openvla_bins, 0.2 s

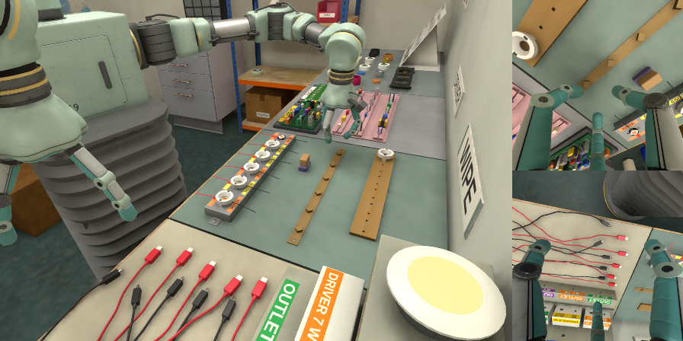R -245 44 403, 6 83 56, 73 -42 54, 142, tips 0 -82 147, 71 41 147, -71 41 147. L 221 -103 830, 4 82 57, -63 46 -62, 49, tips 0 33 147, 28 -16 146, -28 -16 146. Base. Camera 470, -6 -83 -56

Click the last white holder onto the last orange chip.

128 128 128 128 128 128 255 128 128 128 128 128 128 128 128 128 163 130 121 128 128 128 88 128 128 128 128 128 128 128 128 128 128 128 128
